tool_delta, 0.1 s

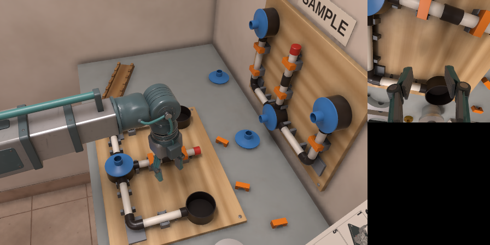R -31 711 509, 5 100 -5, 82 -1 58, 52. Base. Camera 1662, 1 72 69, 100 -1 0

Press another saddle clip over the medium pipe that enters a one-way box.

R427551517501502513500 B500500500
